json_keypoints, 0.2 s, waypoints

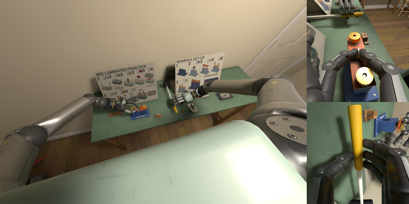R 468 -296 898, 6 85 -52, 4 52 85, 12, tips 0 -15 144, 23 15 146, 0 15 146, -23 14 146. L 486 -7 954, -23 -91 -34, -97 26 -4, 0, tips 0 9 145, 23 -82 143, 0 -6 147, -23 -82 143. Base. Head -16 58. Camera 120 -21 1601, 50 -15 -85, -28 -96 0
{"right": {"points": [461.1, -397.8, 960.1, 467.2, -303.9, 884.0, 468.5, -287.3, 911.4], "thumb": [0.0, -15.0, 144.3], "index": [23.0, 15.2, 146.0], "middle": [0.0, 14.8, 146.2], "ring": [-23.0, 14.4, 146.5]}, "left": {"points": [513.2, 101.9, 995.0, 476.0, -4.8, 953.4, 495.3, -9.9, 954.1], "thumb": [0.0, 9.5, 145.0], "index": [23.0, -81.9, 142.8], "middle": [0.0, -6.1, 146.9], "ring": [-23.0, -82.0, 143.3]}, "base": [0.0, 0.0, 0.000], "head": [-0.286, 1.021]}

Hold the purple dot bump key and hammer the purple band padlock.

{"right": {"points": [463.6, -422.8, 948.2, 467.7, -308.7, 909.9, 470.4, -303.9, 930.1], "thumb": [0.0, 6.8, 133.7], "index": [23.0, 4.4, 142.1], "middle": [0.0, 3.3, 141.5], "ring": [-23.0, 1.1, 141.5]}, "left": {"points": [514.2, 102.3, 994.6, 476.9, -4.4, 953.1, 496.2, -9.6, 953.8], "thumb": [0.0, 1.0, 141.1], "index": [23.0, -82.0, 142.7], "middle": [0.0, 0.9, 143.4], "ring": [-23.0, -81.8, 143.4]}, "base": [0.1, 0.6, 0.000], "head": [-0.284, 1.019]}
